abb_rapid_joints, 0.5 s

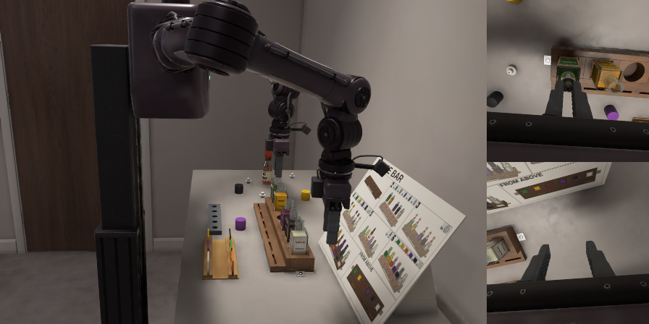R joints 109 77 -127 112 -72 -3 -48, 387 -378 1056, 0 0 -100, -15 -99 0, 50. L joints 89 46 -115 118 -67 -13 -20, 368 176 1010, 0 0 -100, 0 -100 0, 11. Torso joints 916. Base. Camera 137 -1172 1432, 8 96 -27, 100 -8 3
T_ROB_R: MoveAbsJ [109.2,77.1,-127.0,112.0,-71.7,-2.9,-48.3], vmax, fine, tool0;
T_ROB_R: g_MoveTo 50.3;
T_ROB_L: MoveAbsJ [89.3,46.2,-115.1,118.1,-67.3,-12.7,-20.5], vmax, fine, tool0;
T_ROB_L: g_MoveTo 11.3;
Set_torso [915.6];
Set_base [0.0,0.0,0.0];

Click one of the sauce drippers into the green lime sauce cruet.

T_ROB_R: MoveAbsJ [109.5,77.5,-127.0,112.5,-71.9,-3.0,-48.3], vmax, fine, tool0;
T_ROB_L: MoveAbsJ [89.9,46.5,-114.6,119.1,-68.2,-12.2,-19.7], vmax, fine, tool0;
T_ROB_L: g_MoveTo 0.3;
Set_base [0.3,0.1,0.0];
